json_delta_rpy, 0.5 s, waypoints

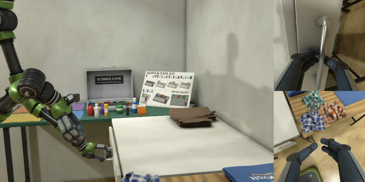R 487 -442 1009, 51 -24 -83, -36 -93 5, 8, tips 0 -13 146, 12 11 147, -12 12 147. L 604 103 721, 96 0 -29, -29 0 -96, 0, tips 0 -1 140, 12 -1 142, -12 1 143. Base. Camera 557 -1418 1326, 13 98 -17, 99 -13 -2

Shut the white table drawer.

{"right": {"position": {"x": 0.3, "y": 0.0, "z": -0.1}, "thumb": {"thumb_x": 0.0, "thumb_y": -0.5, "thumb_z": -0.2}, "index": {"index_x": 0.0, "index_y": 0.3, "index_z": 0.1}, "middle": {"middle_x": 0.0, "middle_y": 0.1, "middle_z": 0.0}}, "left": {"position": {"x": 18.5, "y": -1.1, "z": 2.3}, "rotation": {"roll": -0.2, "pitch": -0.3, "yaw": 0.0}, "thumb": {"thumb_x": 0.0, "thumb_y": -19.5, "thumb_z": -13.3}, "index": {"index_x": 0.0, "index_y": 13.5, "index_z": -7.3}, "middle": {"middle_x": 0.0, "middle_y": 15.2, "middle_z": -8.7}}, "base": {"forward": -0.2, "left": 0.0, "turn_left": 0.0}}
